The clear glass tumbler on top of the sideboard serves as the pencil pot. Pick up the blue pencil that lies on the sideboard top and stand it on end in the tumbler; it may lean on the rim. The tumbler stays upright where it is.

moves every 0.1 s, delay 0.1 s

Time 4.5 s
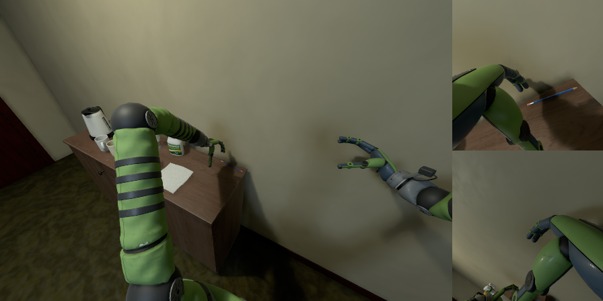C539 R604595361412508547545484588118t515472641i523610644m506610644e617545239 L488661433516599500448508415118t515527641i523390644m506390644e442552339

L525513496500503506500
L528519495499504507500
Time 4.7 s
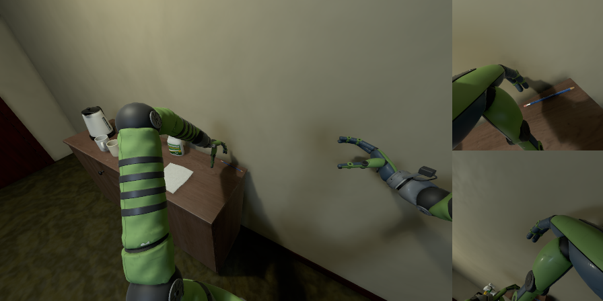C539 R604595361412508547545484588118t515472641i523610644m506610644e617545239 L491663432513599499446507416118t515527641i523390644m506390644e445552340

L529523496499505509500
L525528496499505509500
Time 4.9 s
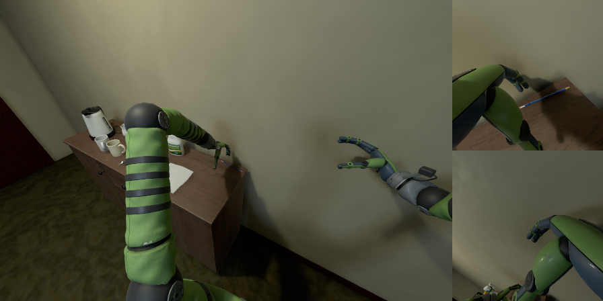C539 R604595361412508547545484588118t515472641i523610644m506610644e617545239 L496667431509600499444504417118t515527641i523390644m506390644e449553341

L521531497500505509500
L513531497500504506500
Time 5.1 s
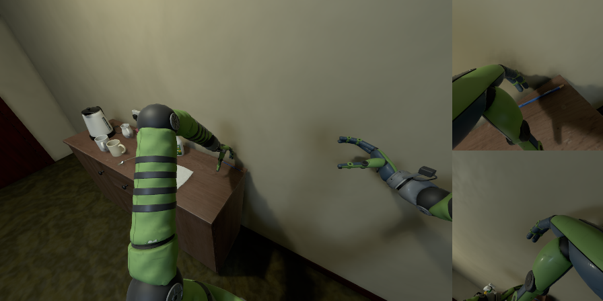C539 R604595361412508547545484588118t515472641i523610644m506610644e616545239 L500672431503600498441500419118t515527641i523390644m506390644e455555343

L508529498
L503524498
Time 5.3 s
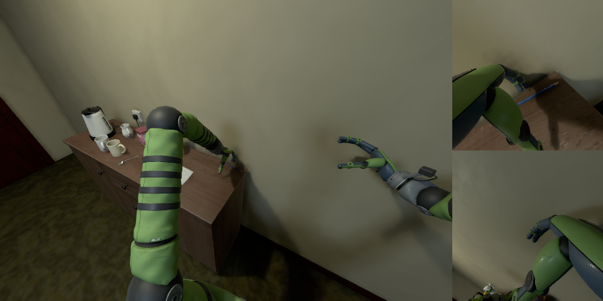C539 R604595361412508547545484588118t515472641i523610644m506610644e616545239 L502677430499600498439498421118t515527641i523390644m506390644e459557346

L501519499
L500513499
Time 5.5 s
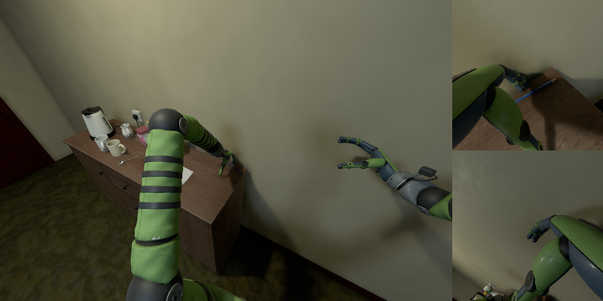C539 R604595361412508547545484588118t515472641i523610644m506610644e616545239 L502682430499600498439497421118t515527641i523390644m506390644e459560348

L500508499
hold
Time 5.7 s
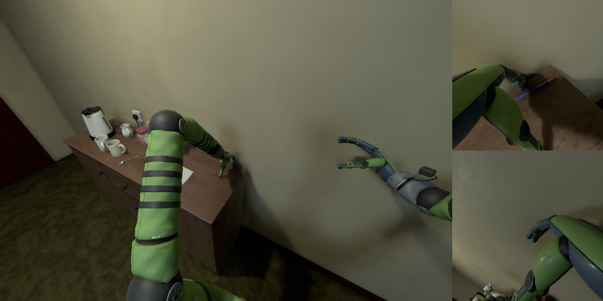C539 R604595361412508547545484588118t515472641i523610644m506610644e616545239 L502684430499600498439498421118t515527641i523390644m506390644e458561349

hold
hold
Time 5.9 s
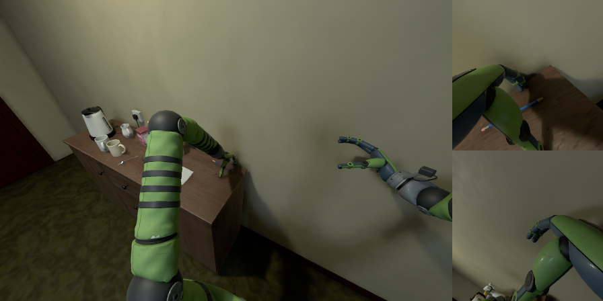C539 R604595361412508547545484588118t515472641i523610644m506610644e616545239 L503684430499600498439498421118t515527641i523390644m506390643e458562350

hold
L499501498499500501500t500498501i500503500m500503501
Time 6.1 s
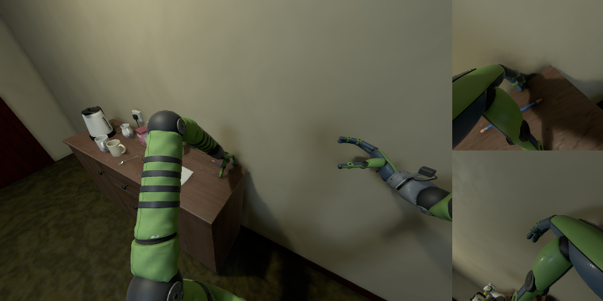C539 R604595361412508547545484588118t515472641i523610644m506610644e616545239 L503684431499600499439499421118t515527641i523390644m506391643e457562350

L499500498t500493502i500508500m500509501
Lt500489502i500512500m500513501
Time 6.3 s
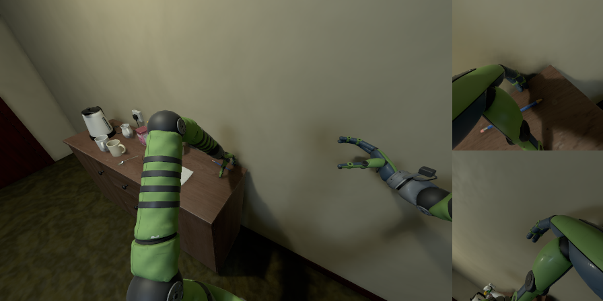C539 R604595361412508547545484588118t515472641i523610644m506610644e616545239 L503684430499600499439498421118t515526641i523392644m506391643e457562350

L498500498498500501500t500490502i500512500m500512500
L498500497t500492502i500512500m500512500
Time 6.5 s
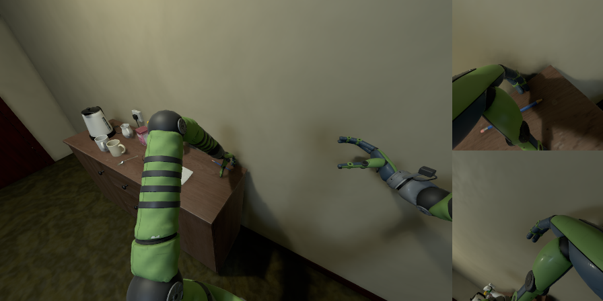C539 R604595361412507547545484588118t515472641i523610644m506610644e616545239 L503684430499600499439498421103t515518643i523401644m506399644e458562350

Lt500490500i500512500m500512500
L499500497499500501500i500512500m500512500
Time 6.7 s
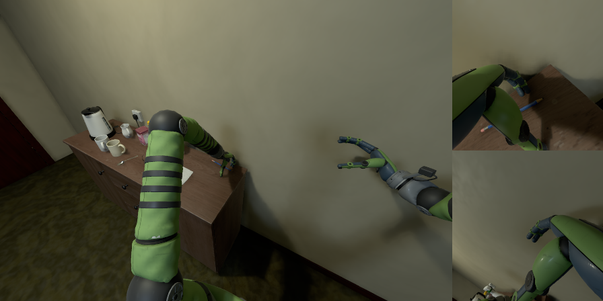C539 R604595361412508547545484588118t515472641i523610644m506610644e616545239 L502684430498600498439497421092t515514644i523407644m506406644e458562349

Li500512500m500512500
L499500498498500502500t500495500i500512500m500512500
